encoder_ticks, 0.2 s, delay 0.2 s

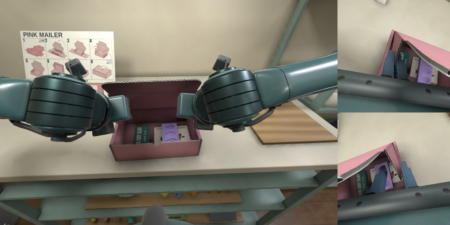R joints 111 36 -94 138 -118 94 -71, 414 -102 994, 73 -2 -69, -10 -99 -8, 31. L joints 110 39 -94 138 -119 93 -74, 418 111 993, 73 2 -68, 9 -99 8, 3. Torso joints 298. Base. Camera 115 -7 1237, 78 -7 -63, -8 -100 0
3306,2459,983,3614,705,3117,1238,31,3301,2486,981,3618,693,3105,1211,3,298,0,0,2048

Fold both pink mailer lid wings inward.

3291,2654,1127,3629,910,3004,1192,47,3300,2486,981,3613,700,3102,1205,5,298,0,0,2048
